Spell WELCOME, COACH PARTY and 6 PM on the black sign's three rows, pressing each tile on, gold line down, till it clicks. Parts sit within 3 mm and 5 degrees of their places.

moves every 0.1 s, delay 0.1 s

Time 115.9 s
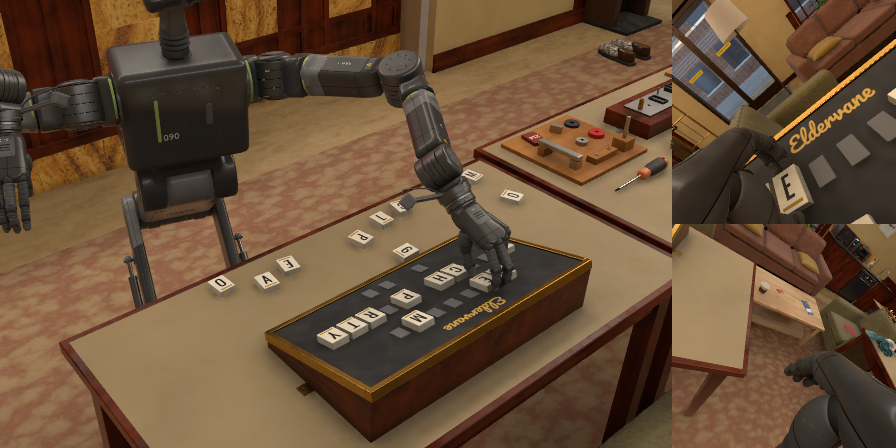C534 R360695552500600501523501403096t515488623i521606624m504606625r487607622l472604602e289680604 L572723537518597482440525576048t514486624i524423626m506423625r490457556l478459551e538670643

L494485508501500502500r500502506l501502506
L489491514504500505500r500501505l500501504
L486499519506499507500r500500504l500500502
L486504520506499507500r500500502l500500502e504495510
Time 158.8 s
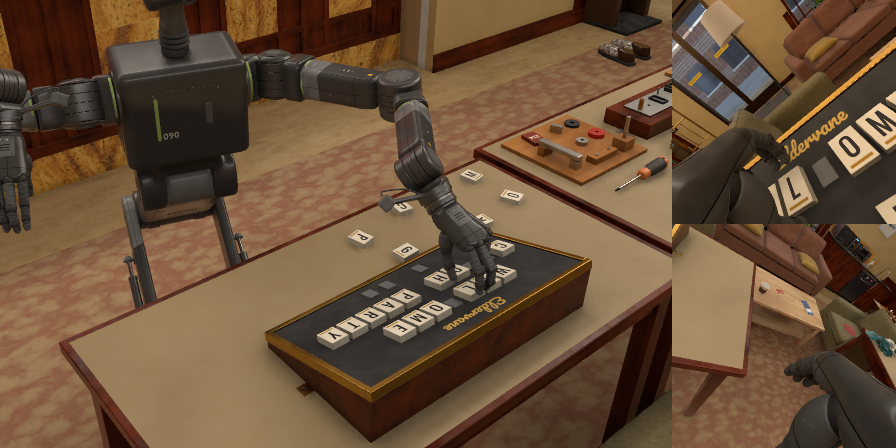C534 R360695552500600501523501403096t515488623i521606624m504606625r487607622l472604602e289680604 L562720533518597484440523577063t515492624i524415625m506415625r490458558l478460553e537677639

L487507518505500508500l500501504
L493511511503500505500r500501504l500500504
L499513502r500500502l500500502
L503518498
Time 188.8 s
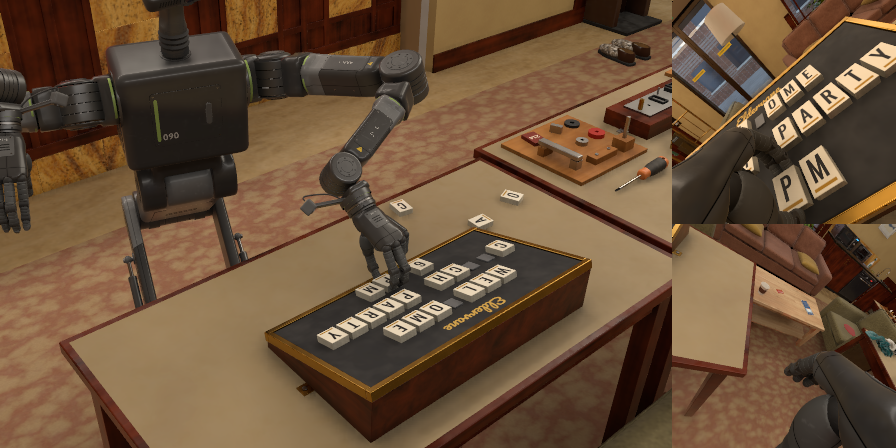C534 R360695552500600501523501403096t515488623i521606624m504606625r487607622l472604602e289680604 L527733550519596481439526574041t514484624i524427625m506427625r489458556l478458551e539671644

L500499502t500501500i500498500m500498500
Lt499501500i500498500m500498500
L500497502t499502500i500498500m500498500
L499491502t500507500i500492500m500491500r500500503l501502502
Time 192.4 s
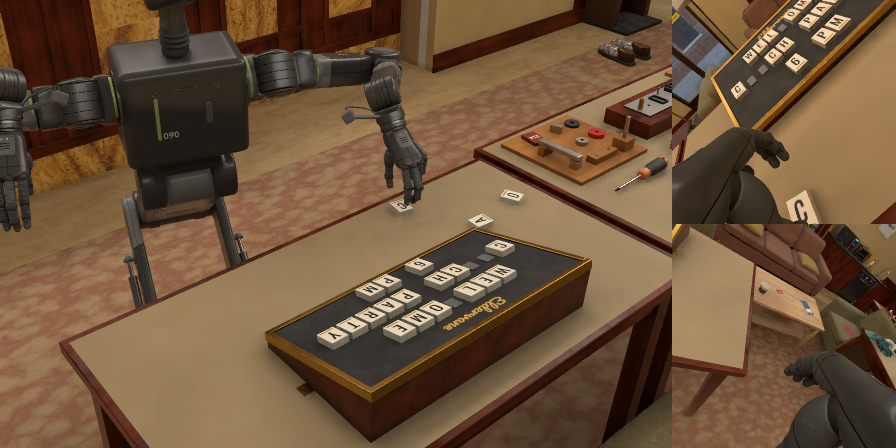C534 R360695553500600500523500403096t515488623i521606624m504606625r487607622l472604602e289680604 L539733632500600499450501587067t514494625i524412625m506412626r490460566l479460559e531699729

L503511509501501500500
L502506502
hold
hold
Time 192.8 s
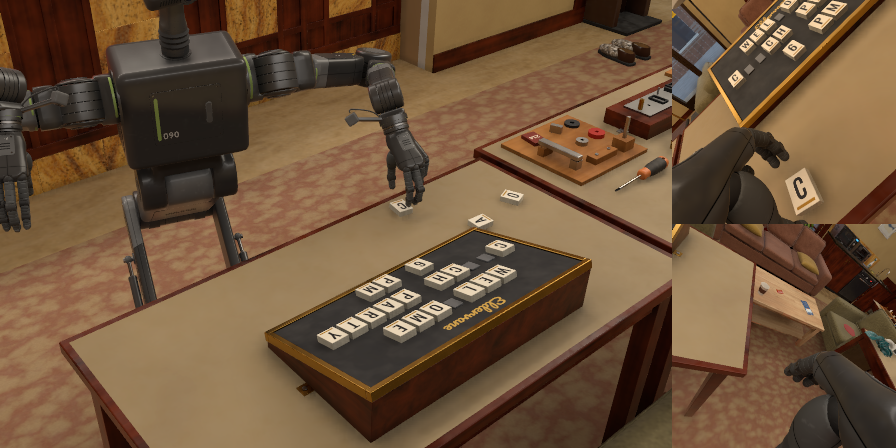C534 R360695553500600500523500403096t515488623i521606624m504606625r487607622l472604602e289680604 L540737636500600500451500587067t514494625i524412625m506412626r490460566l479460559e525702735

hold
hold
hold
L500500497
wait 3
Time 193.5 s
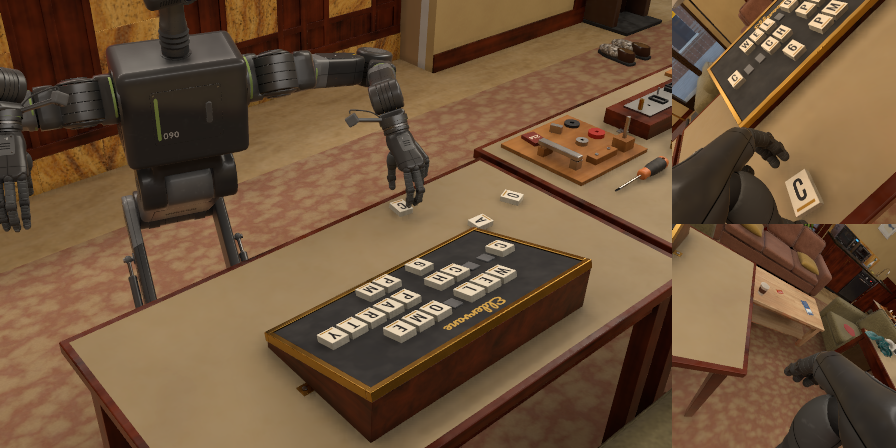C534 R360695553500600500523500403096t515488623i521606624m504606625r487607622l472604602e289680604 L540737635500600500451500587067t514494625i524412625m506412626r490460566l479460559e526701734

L500508498t501499500i500503500m500502500
L500516498t501496500i500506500m500505500e499503499
L500518499m500505500
L501513499t500496500i500506500m500505500
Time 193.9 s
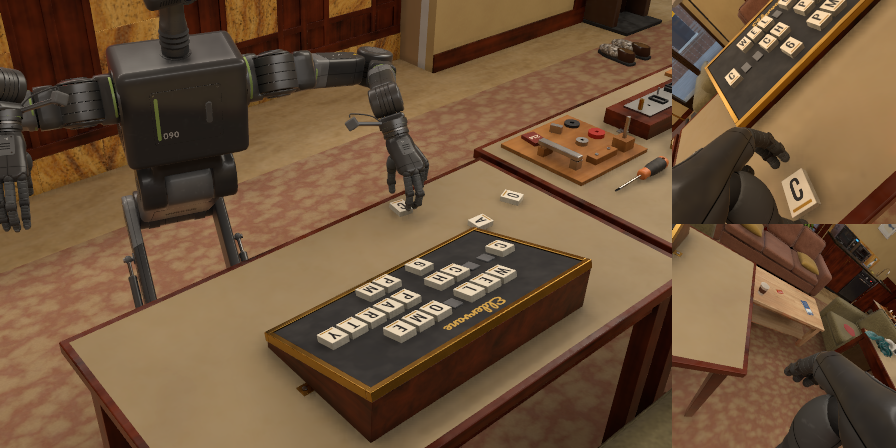C534 R360695553500600500523500403096t515488623i521606624m504606625r487607622l472604602e289680604 L540740635500600500451500587063t515493625i524415625m506414626r490460566l479460559e526702734

L501508499t500496500i500505500m500505500
L500504499t500496500i500505500m500505500
Lt500496500i500505500m500505500
L500500499t500496500i500505500m500506500
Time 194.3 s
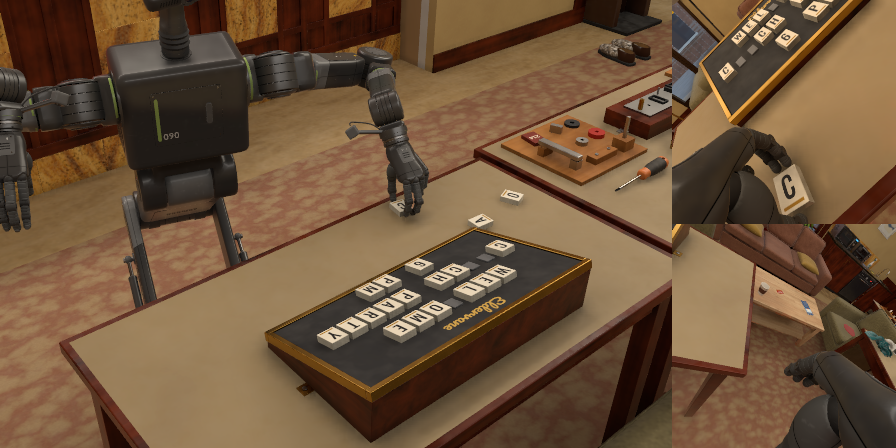C534 R360695553500600500523500403096t515488623i521606624m504606625r487607622l472604602e289680604 L540744635500600500451500587052t515488624i524422625m506421626r490460566l479460559e525702735

Lt500496500i500504500m500506500
Lt500496500i500504500m500506500
L500500500t500499500i500499500m500501499
Lt500490499i500503500m500504499r500500499
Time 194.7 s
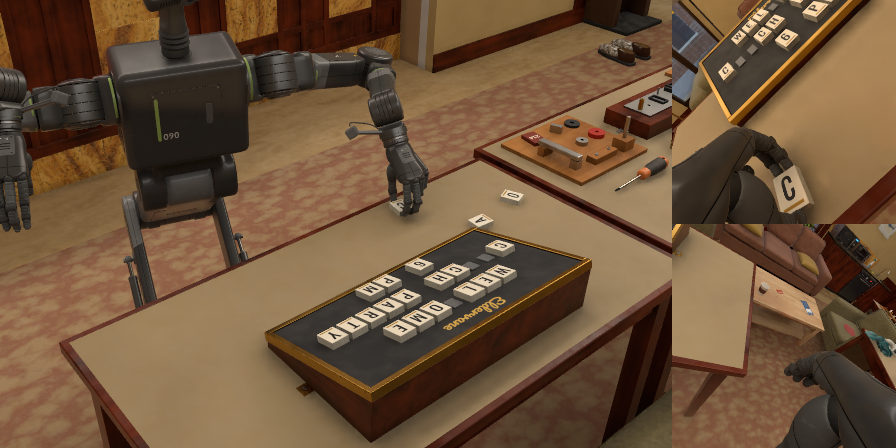C534 R360695553500600500523500403096t515488623i521606624m504606625r487607622l472604602e289680604 L540745635500600500451500587044t515485625i524427625m506427626r490460566l479460559e525702735

Lt501481497i499507499m500508497r500500497l500500497
Lt501476495i499511498m500511496
L501500499r500500497
L501495499t502476495i499513497m500513496r500500497l501499498
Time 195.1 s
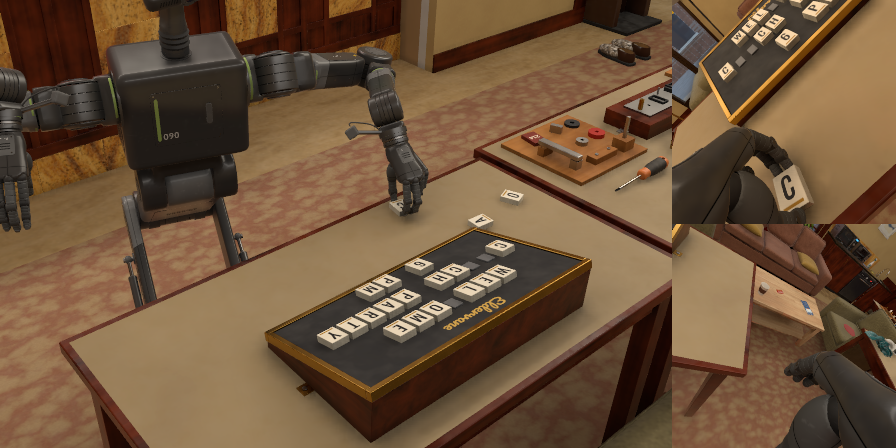C534 R360695553500600500523500403096t515488623i521606624m504606625r487607622l472604602e289680604 L540745635500600500451500587041t515483624i524427625m506427625r490460563l478460557e525702735

L500486499l501499498
L501478489499499500500r500499497l501499498
L503475471498498499500
L505476455498498498500r500499497l500500498e535480460
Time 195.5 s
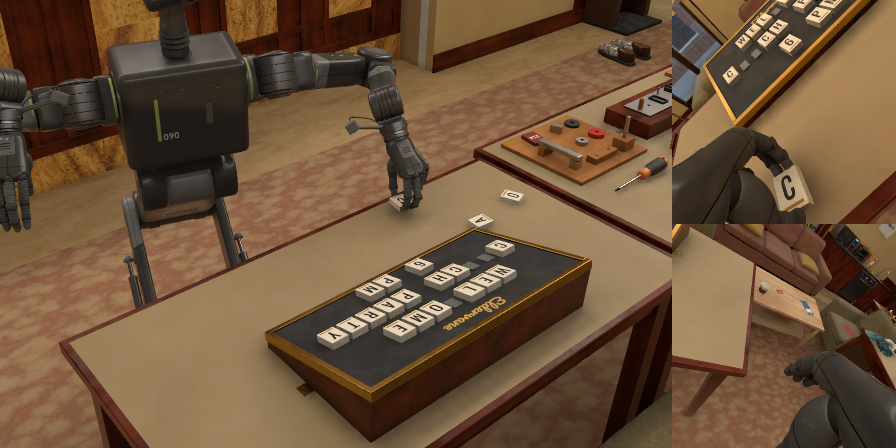C534 R360695553500600500523500403096t515488623i521606624m504606625r487607622l472604602e289680604 L540740634500600499450501587041t515483624i524428625m507427625r490460560l479459554e527701733

L506480448498498498500
L507482446497497498500r500499498l500500498
L506484446497497497500
L505485447497498497500
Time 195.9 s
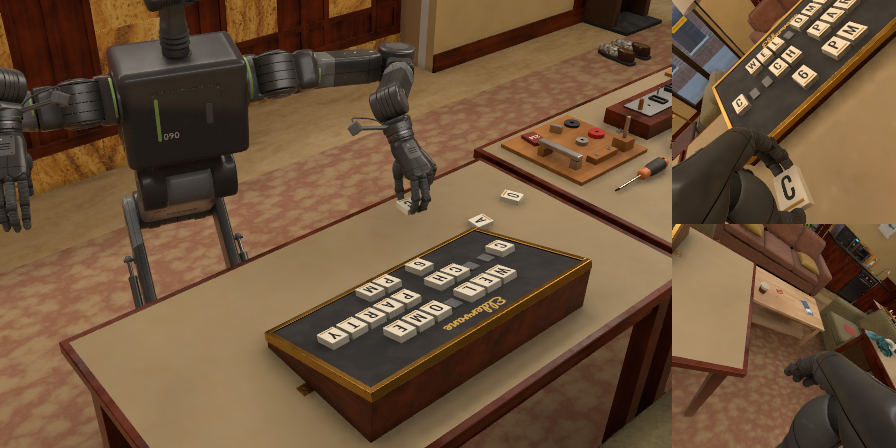C534 R361695553499600500523501403096t515488623i521606624m504606625r487607622l472604602e289680604 L543731614503600496448505585041t515483625i524428625m507427625r490459557l478459552e541690715

L505486447497498498500r500499499l500499499
L506487447496498498500
L506487447496498497500e504473449
L506488447497497497500
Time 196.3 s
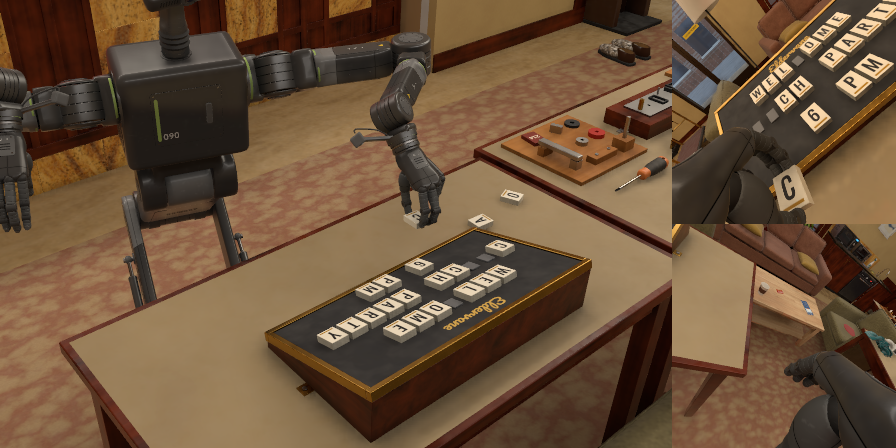C534 R360695553499600500523501403096t515488623i521606624m504606625r487607622l472604602e289680604 L546726592506600492445510583041t515483625i524428625m507427625r490458556l478458551e547677693

L506488446497497498500
L506490447496498498500
L507490447496498497500e491485451
L507490448496497497500
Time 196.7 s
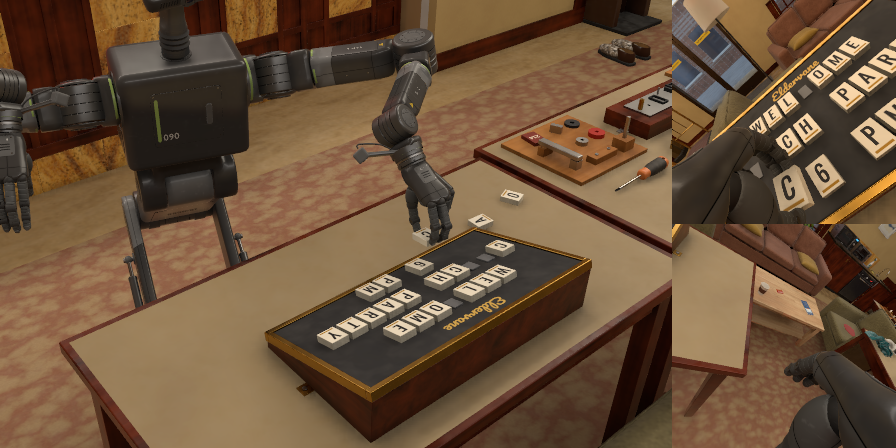C534 R360695552500600500523501403096t515488623i521606624m504606625r487607622l472604602e289680604 L548721569510599489443515581041t515483625i524428625m507427625r490457556l478458551e547668672

L507490446496497498500
L507493446496498498500
L507495446496498498500
L508497449496497497500e478503453
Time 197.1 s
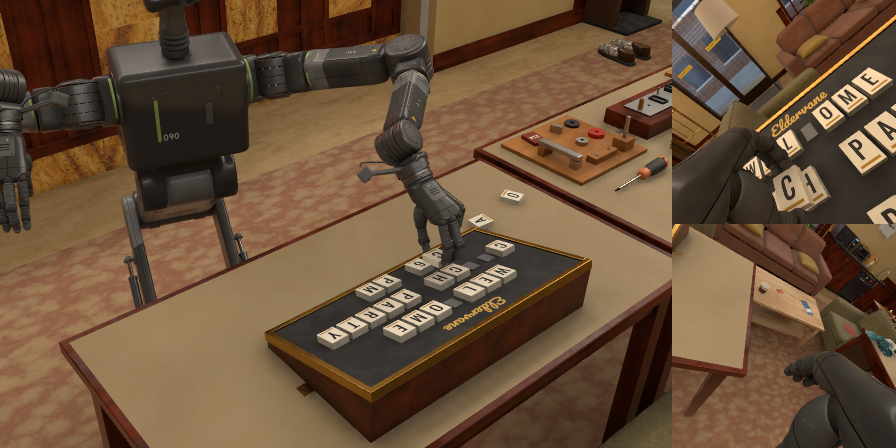C534 R360695552499600500523501403096t515488623i521606624m504606625r487607622l472604602e289680604 L551718547513598485441520578041t515483625i524428625m507428625r490457556l478458551e541665652

L508500453e476506456
L507503464498498498500e479508465
L505507478498499499500e487511477
L504507490e493506489
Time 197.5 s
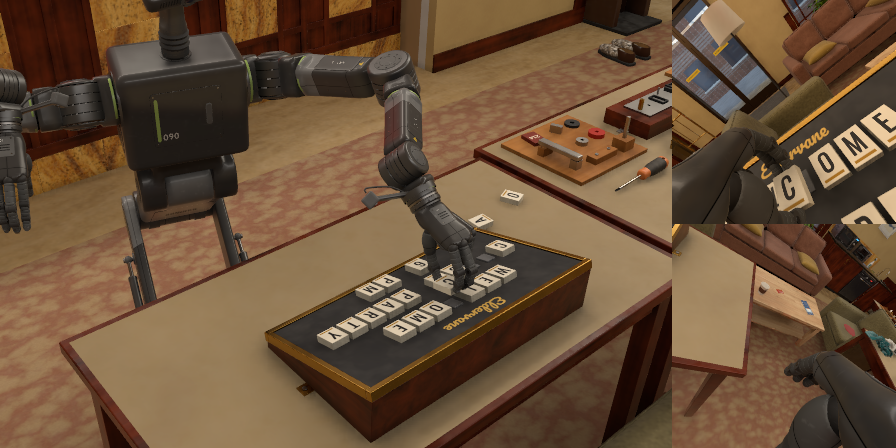C534 R360695552499600501523501403096t515488623i521606624m504606625r487607622l472604602e289680604 L554718527516597482439524575040t515483625i524428625m507428625r490457556l478458551e532667633

Le498504497
hold
hold
Lt503476495m499512497
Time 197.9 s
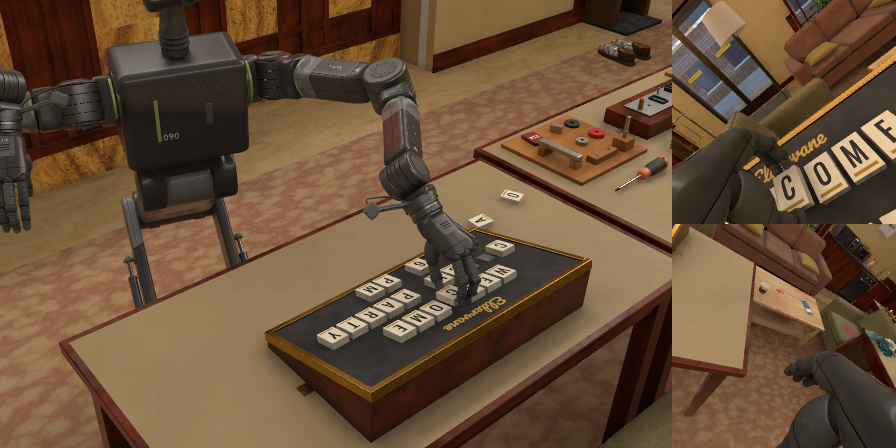C534 R360695552500600500523501403096t515488623i521606624m504606625r487607622l472604602e289680604 L555720524516597481439526575040t515483625i524428625m507428625r490457556l478458551e530669631

L501499501
hold
L501501501
L501504502
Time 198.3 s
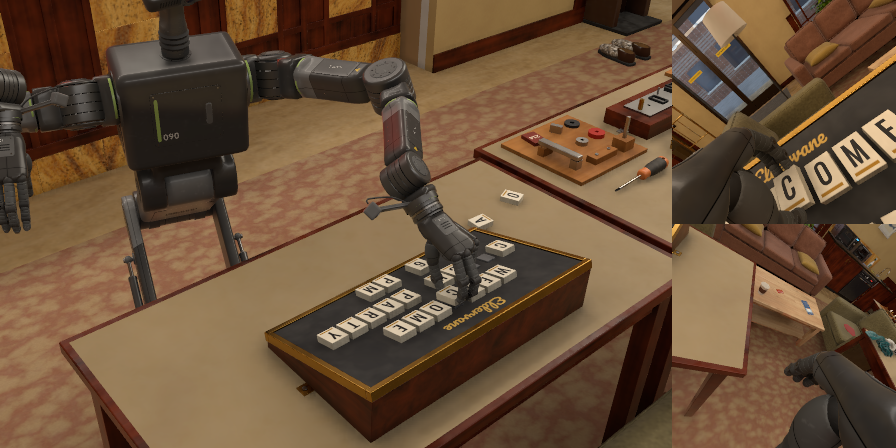C534 R360695552500600501523501403096t515488623i521606624m504606625r487607622l472604602e289680604 L555720524517597481439526575041t516483625i524428625m506428625r490457556l478458551e530669631

L502506501
L502507501
L501507500
L501505500
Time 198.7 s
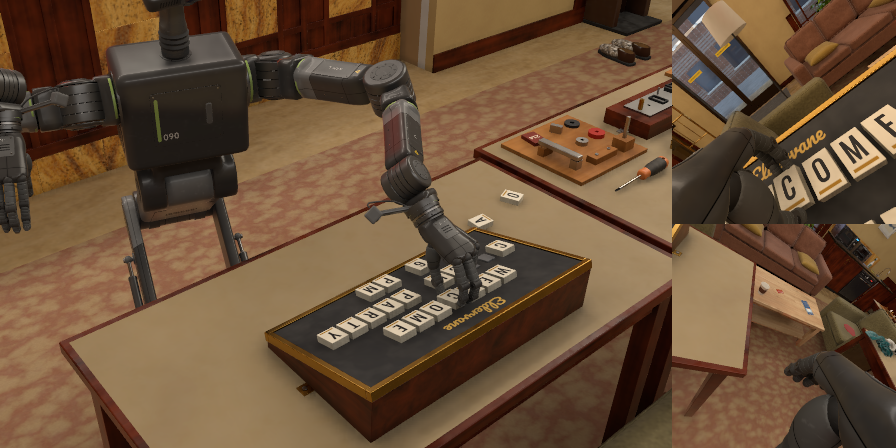C534 R360695552500600501523501403096t515488623i521606624m504606625r487607622l472604602e289680604 L556723524517597481439526575040t516483625i524428625m506428626r490457556l478458551e530671630

L501504500
hold
hold
L501501501t500487498i499506499m500506499
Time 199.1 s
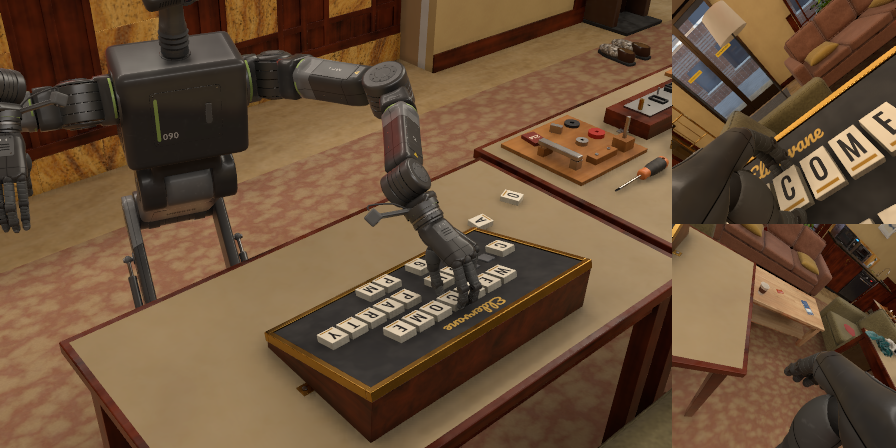C534 R360695553500600500523501403096t515488623i521606624m504606625r487607622l472604602e289680604 L556723524517597480439526575040t516483625i524428625m506428625r490457556l478458551e530671630

L501499501t500499500i500500501m500501500
L501499501t500501500i500499500m500499500
Lt500501500i500499500m500498500
L500499502t500501500i500498500m500498500
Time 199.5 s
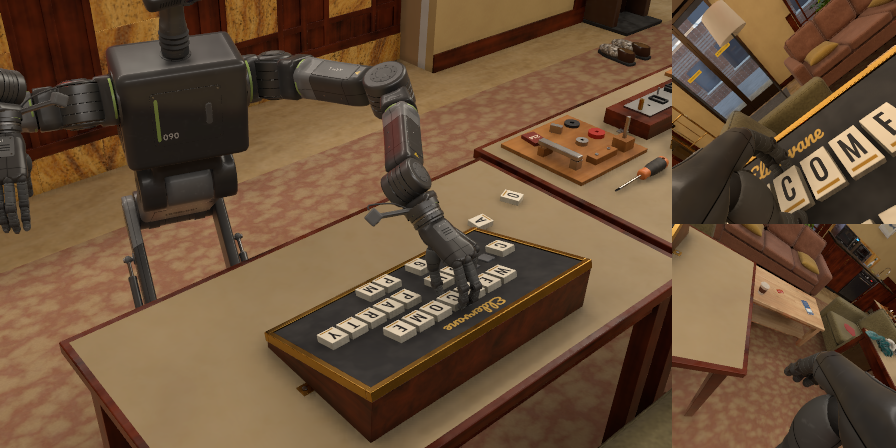C534 R360695552500600501523501403096t515488623i521606624m504606625r487607622l472604602e289680604 L556723524517597481439526575045t516486625i524426625m506426626r490457556l478458551e530671630

L500497502t500502500i500497500m500497500
L499490503t500507500i500491500m500490500r500500503l500501503
L497484505t499509500i500488500m500487500r500501504
L492487511503500502500t499506500r500503504l501502506
L487496517506500505500r500502505l500501503e503489508
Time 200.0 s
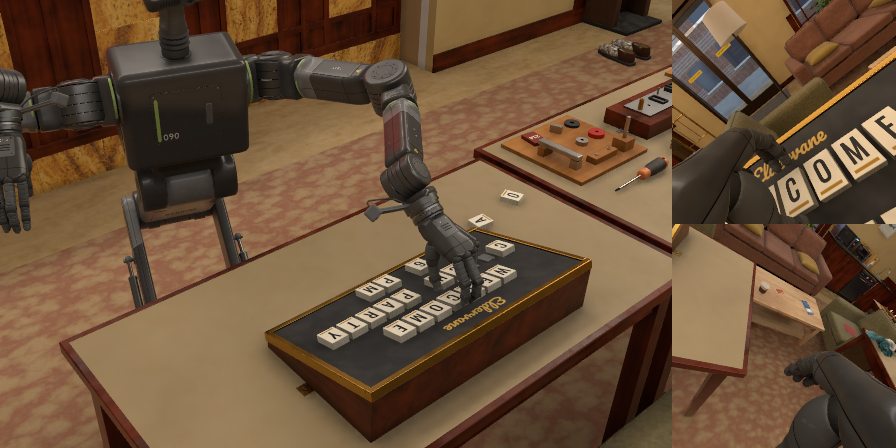C534 R360695552500600501523501403096t515488623i521606624m504606625r487607622l472604602e289680604 L555720524517597481439526575060t516492625i524417626m507417626r490458559l478459553e531670631

L485503520507501507500r500501505l500500503
L487508518507501506500r500499503l500500502
L493511511t500499500r500500502
L498513503502500502500r500500502l501500501
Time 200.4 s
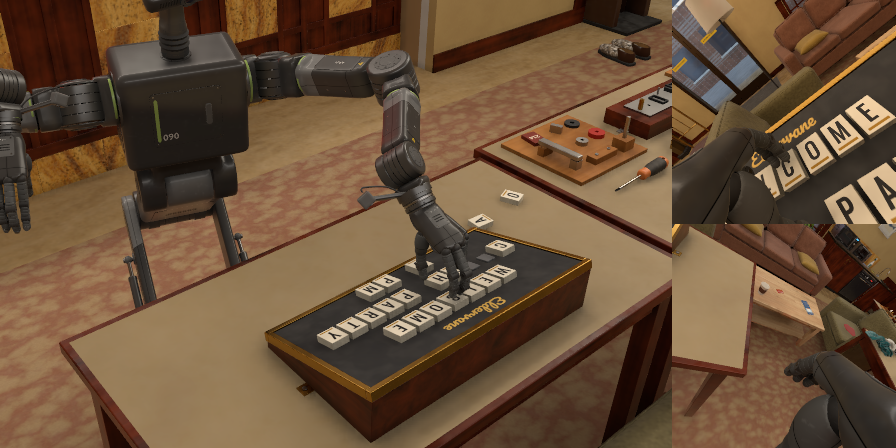C534 R360695552500600501523501403096t515488623i521606624m504606625r487607622l472604602e289680604 L549721532509599489438514577067t515495625i524413626m507412626r490460564l478460557e533667635

L502518499l501500501
L504525497i500499500
L504526498l500501501
hold
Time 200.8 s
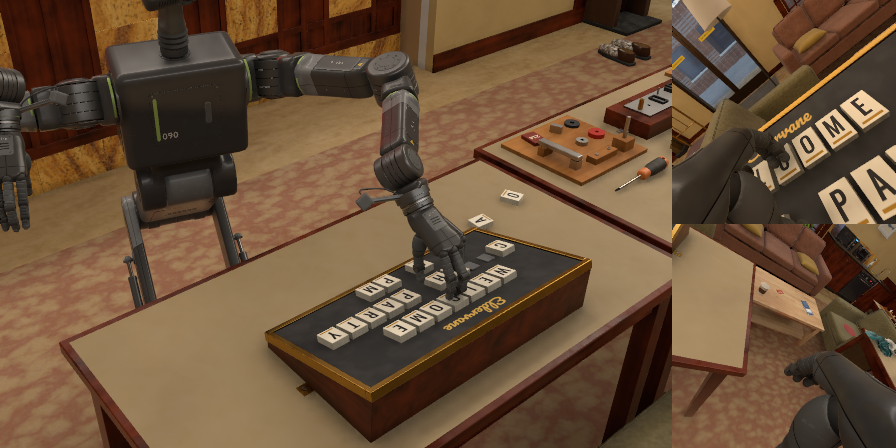C534 R360695553500600500523500403096t515488623i521606624m504606625r487607622l472604602e289680604 L549723532509599487438516577065t515494625i524414625m506413625r490460566l479460559e533668635

L503525499i500497500
Li500496501
Li500495501m501497502
L502517502i501494501m501496502
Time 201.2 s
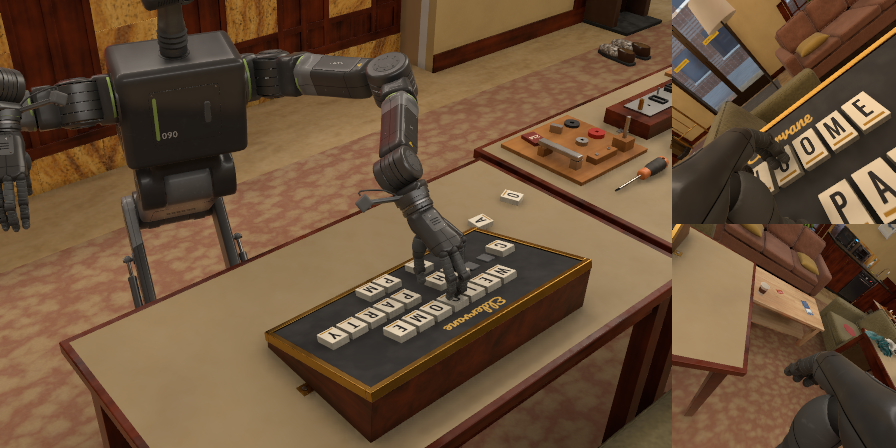C534 R360695553500600500523500403096t515488623i521606624m504606625r487607622l472604602e289680603 L549723531510598485438518576064t515494625i523416625m506415624r490460566l479461559e533669635

L499503504i501493501
L500491511506504502500i501493500m501496502
L503482521505511501500e512487525
L510478536504518501500i500501500m501500500
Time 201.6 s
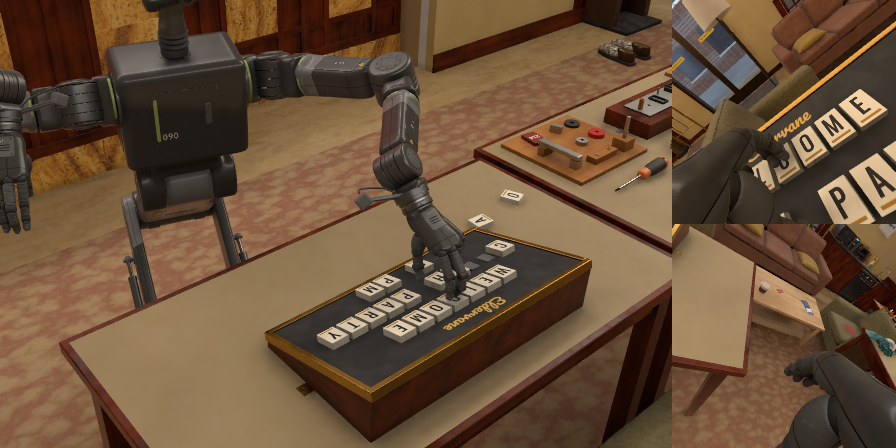C534 R360695552500600501523501403096t515488623i521606624m504606625r487607622l472604602e289680603 L549722533509599489439514578069t515494625i524410626m506410626r490460566l479461559e534668636

L516485551504525500500i500503500m500502499
L522495559504529500500i500504500
L525502560504531500500
L526506558504531500500
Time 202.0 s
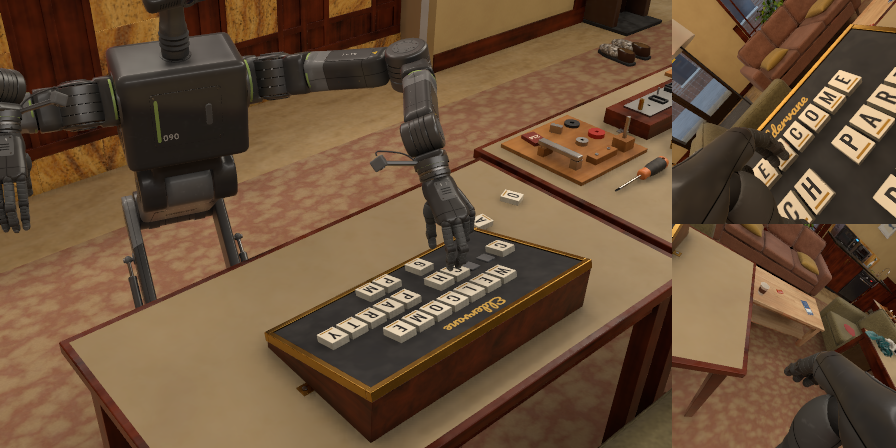C534 R360695553500600500523500403096t515488623i521606624m504606625r487607622l472604602e289680604 L554716551506599492467510594067t515494625i524411626m507412626r490460566l479461559e543668657

L526509558504531500500
L526510559503531500500e506515540
L526511558503531500500
L526512558503531500500
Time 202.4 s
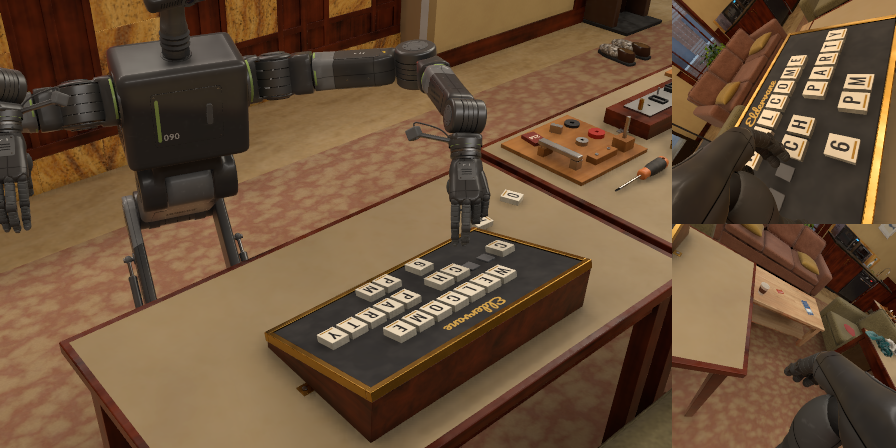C534 R361695552500600501523501403096t515488623i521606624m504606625r487607622l472604602e289680604 L564720575504600495510505599067t515494625i524413626m507412626r490460566l479461559e548675676

L526516558504531501500
L526516556503531501500
L525518555503531501500
L523520552503530501500
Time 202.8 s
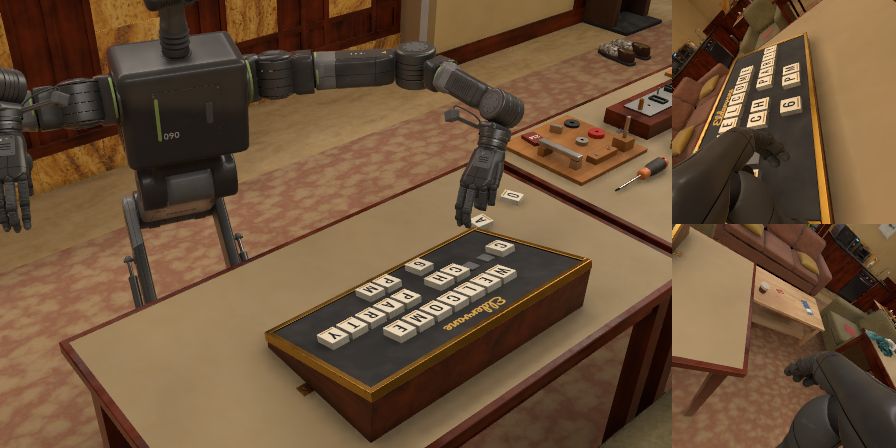C534 R361695553499600501523501403096t515488623i521606624m504606625r487607622l472604602e289680604 L575725598502600497551502586067t515494625i524413626m507412626r490460566l479461559e548679684

L521523548503528501500
L517522537502521501500
L510519522502511501500
L504513510502504500500
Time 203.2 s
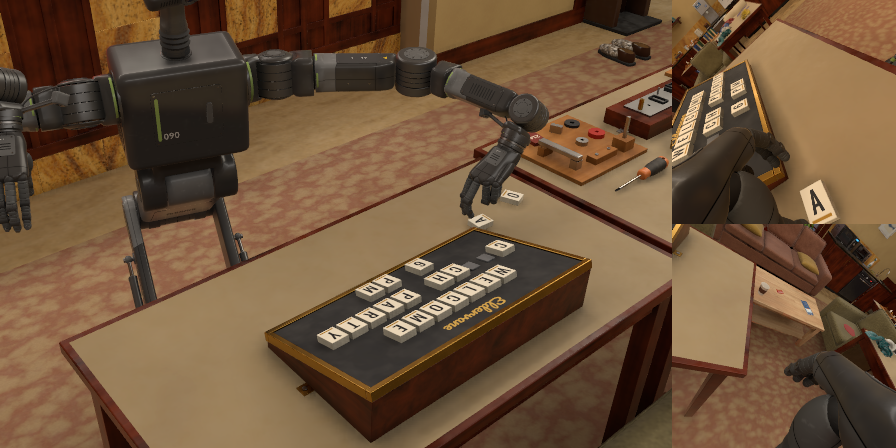C534 R361695553499600500523501403096t515488623i521606624m504606625r487607622l472604602e289680604 L583734617500600498579501562067t515494625i524413626m507412626r490460566l479461559e549682681

L501505504
hold
hold
hold
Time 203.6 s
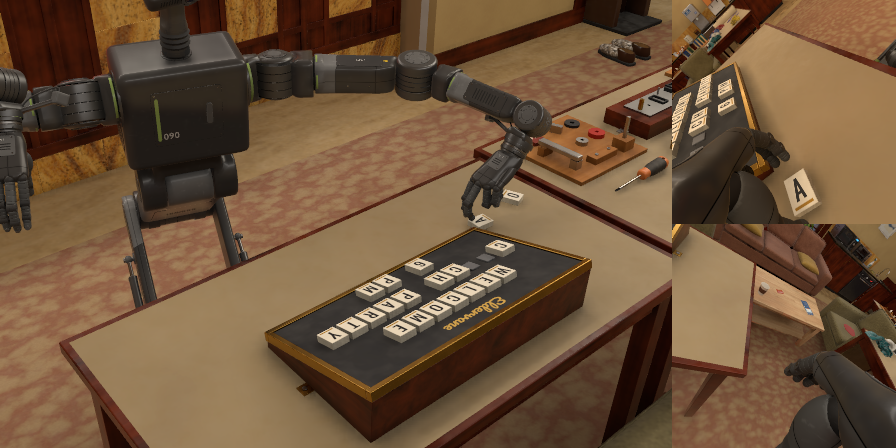C534 R361695553499600500523501403096t515488623i521606624m504606625r487607622l472604602e289680604 L584737620500600500581500559067t515494625i524413626m507412626r490460566l479461559e549684680

hold
hold
L499499500
L498499500
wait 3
L499507499t500497500i500505500m500505500
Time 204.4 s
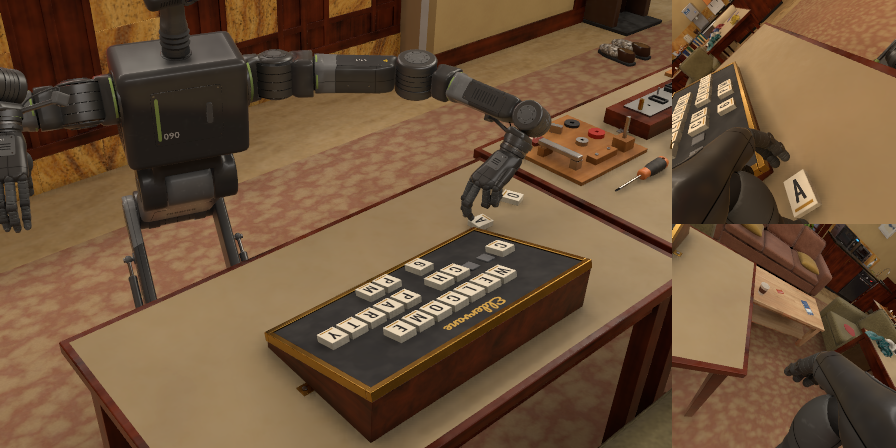C534 R361695553499600500523501403096t515488623i521606624m504606625r487607622l472604602e289680604 L584737620500600500581500559067t515494625i524413626m507412626r490460566l479461559e549683680

L499515498500501500500
L499516499t500497500i500505500m500505500
L499512499t500497500i500505500m500505500e499500498
L499507500t500496500i500505500m500505500
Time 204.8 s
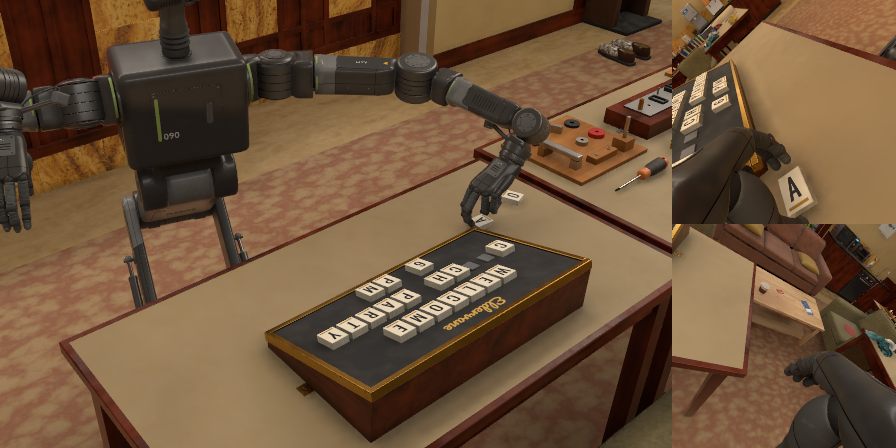C534 R361695553499600500523501403096t515488623i521606624m504606625r487607622l472604602e289680604 L584742620500600500581500558059t515491625i524418626m507417626r490460566l479461559e549685679

L499503500i500505500m500505500
Lt500496500i500505500m500506500
L499500500t500496500i500505500m500506500
Lt500496500i500506500m500506500
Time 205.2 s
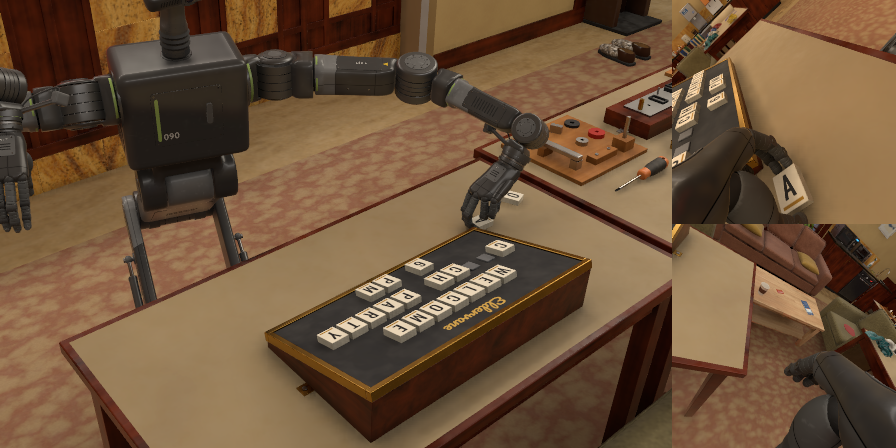C534 R361695553499600500523501403096t515488623i521606624m504606625r487607622l472604602e289680604 L584744620500600500581500558048t515487625i524424626m507423626r490460566l479461559e549685678

Lt500495500i500506500m500506500
Lt500495499i499502499m500502499
Lt501486498i499505499m500505498r500500498l500499498
Lt501477496i499509498m499509497r500500497l501500497
Lt501476495i499511497m499511496l501499497
